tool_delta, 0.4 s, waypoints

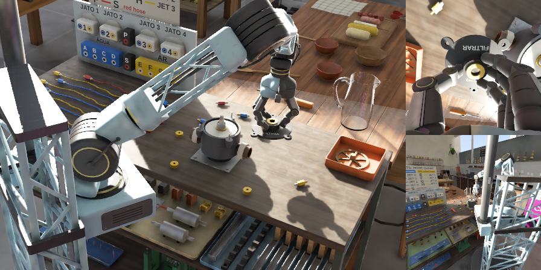R 275 1031 1630, 0 100 1, -98 0 17, 46, tips 0 -31 175, 30 23 177, 0 37 179, -30 19 175. Base. Camera 2010, 2 56 83, 100 -4 0

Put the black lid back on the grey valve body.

R510599440497500528485t500512497i500497499m500480496r500502501 B500500500
